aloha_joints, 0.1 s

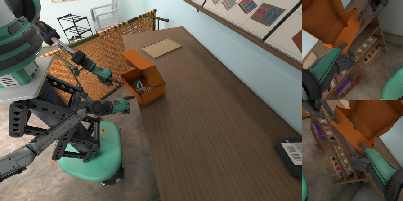R joints 4 59 -45 121 22 -36 27, 348 -144 815, 8 6 -100, 81 58 10, 0, tips 39 83 86, 27 143 97, 5 41 64, -9 38 59, -21 38 54. L joints -11 43 -44 130 -9 -58 47, 284 90 814, 5 -2 -100, -95 31 -5, 0, tips 38 -83 86, 27 -145 96, 5 -41 64, -10 -38 58, -17 -28 69. Torso joints 344. Base. Camera 410 -581 1369, 13 65 -75, 97 -25 -4
[-0.187, 0.754, -0.776, 2.263, -0.156, -1.015, 0.815, 0.00, 0.038, -0.083, 0.086, 0.027, -0.145, 0.096, 0.005, -0.041, 0.064, -0.010, -0.038, 0.058, -0.017, -0.028, 0.069, 0.067, 1.029, -0.793, 2.116, 0.379, -0.633, 0.467, 0.00, 0.039, 0.083, 0.086, 0.027, 0.143, 0.097, 0.005, 0.041, 0.064, -0.009, 0.038, 0.059, -0.021, 0.038, 0.054, 0.344, 0.000, 0.000, 0.000]

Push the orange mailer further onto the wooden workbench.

[-0.186, 0.755, -0.775, 2.261, -0.152, -1.013, 0.815, 0.00, 0.038, -0.083, 0.086, 0.027, -0.145, 0.094, 0.005, -0.041, 0.064, -0.010, -0.038, 0.058, -0.017, -0.030, 0.065, 0.070, 1.025, -0.794, 2.113, 0.381, -0.634, 0.464, 0.00, 0.039, 0.083, 0.086, 0.027, 0.144, 0.097, 0.005, 0.041, 0.064, -0.010, 0.038, 0.059, -0.020, 0.038, 0.054, 0.344, 0.000, 0.000, 0.000]
